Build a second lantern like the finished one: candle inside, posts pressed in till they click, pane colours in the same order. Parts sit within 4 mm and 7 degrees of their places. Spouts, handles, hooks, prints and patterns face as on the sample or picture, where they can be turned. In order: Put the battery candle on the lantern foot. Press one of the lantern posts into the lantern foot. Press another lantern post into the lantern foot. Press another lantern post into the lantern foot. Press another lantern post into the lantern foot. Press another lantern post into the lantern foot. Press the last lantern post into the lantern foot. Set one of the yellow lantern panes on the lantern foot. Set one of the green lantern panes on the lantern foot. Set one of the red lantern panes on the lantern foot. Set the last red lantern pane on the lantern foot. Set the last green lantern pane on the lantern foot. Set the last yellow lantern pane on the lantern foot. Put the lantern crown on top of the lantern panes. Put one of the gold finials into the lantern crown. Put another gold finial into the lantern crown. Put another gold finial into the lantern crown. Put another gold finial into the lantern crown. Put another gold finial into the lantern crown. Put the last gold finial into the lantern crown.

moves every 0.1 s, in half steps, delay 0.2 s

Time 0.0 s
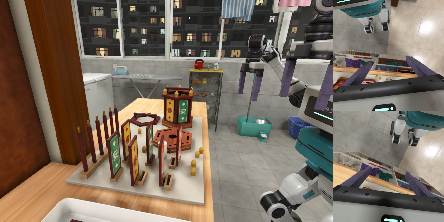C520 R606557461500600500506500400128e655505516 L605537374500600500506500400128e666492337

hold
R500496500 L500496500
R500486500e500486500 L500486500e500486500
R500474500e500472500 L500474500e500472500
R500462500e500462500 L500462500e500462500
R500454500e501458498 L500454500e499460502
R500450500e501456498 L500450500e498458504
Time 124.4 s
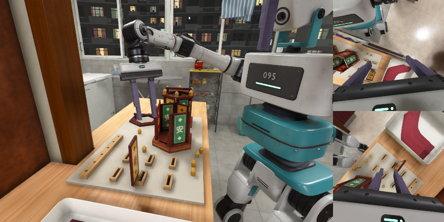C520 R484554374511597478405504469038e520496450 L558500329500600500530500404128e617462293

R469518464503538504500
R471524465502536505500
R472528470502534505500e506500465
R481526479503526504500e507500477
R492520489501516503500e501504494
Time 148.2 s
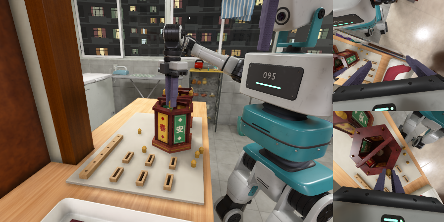C520 R506555412500600500557500418020e526495484 L558500329500600500530500404128e617462293

R500518500
R500516500
hold
hold
R500508500
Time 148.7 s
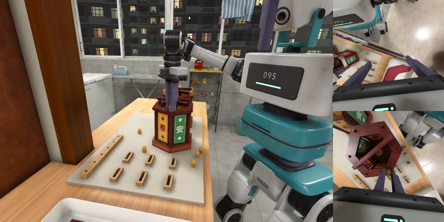C520 R506559412499600500557500418020e525497484 L558500329499600500530500404128e617462293

R502502501500500500518
hold
R500502500
hold
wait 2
R500496500
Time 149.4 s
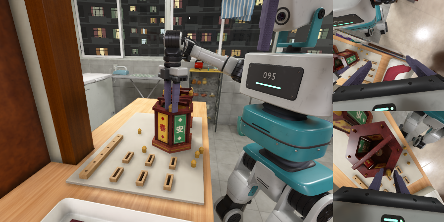C520 R506559412499600500557500418038e525497484 L558500329500600500530500404128e617462293

R500484500
R501468498
R509454491498498499500
R521450481497494501506e508472488
R540472462497492505500
R558502444497490505500
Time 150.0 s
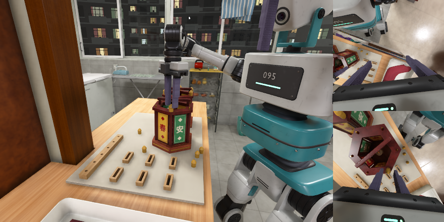C520 R507553411500600499557500418038e526495484 L558500329500600500530500404128e617462293

R567528435495490504500
R565548434494490504500
R555568445493488505500e486506461
R543582455493488505500
R530594464494488504500
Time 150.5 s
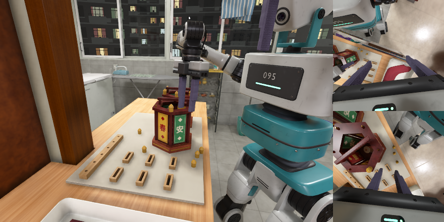C520 R521555397495600496564500423044e524491475 L558500329500600500530500404128e617462293

R518600473494488504500
R507600481495490506500e481542479
R502596487495490506500e484540487
R500582491495490504500e487538491
R498566495496494503500e489532495
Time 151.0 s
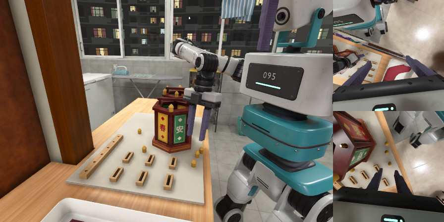C520 R529583388490599490573500431044e518502466 L558500329500600500530500404128e617462293

R496544498496496503500
R498526499
R500512500
hold
hold
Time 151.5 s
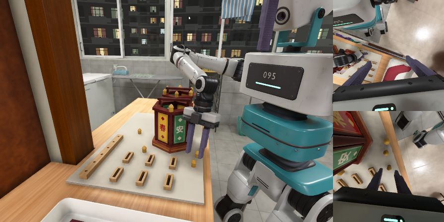C520 R528596387488598487576500435044e517507465 L558500329499600500530500404128e617462293

hold
R498512499
R499526497
R500538496
R500542496
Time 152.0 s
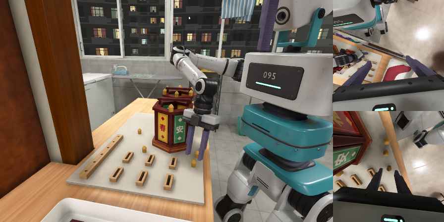C520 R528598386488598487576500435044e517508464 L558500329500600500530500404128e617462293

R499534497
R498520499
R499508497
hold
hold
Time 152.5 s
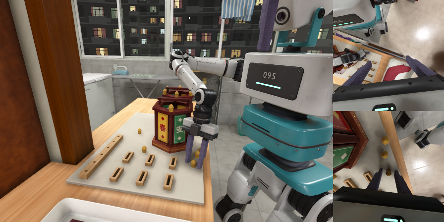C520 R528606386488598487576500435044e516513462 L558500329500600500530500404128e617462293

R502500501500500500460
R502500501500498500460
R499500502500500500460
hold
R500500500
R500500500500500500477
R500498500
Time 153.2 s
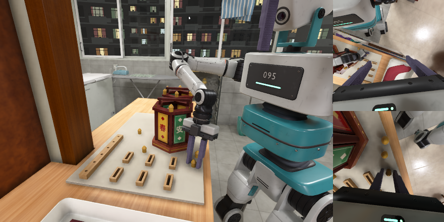C520 R528606386488598487576500435023e516513462 L558500329500600500530500404128e617462293

R500486500
R500468500
R499442502
R499420506
R500406513e517448524
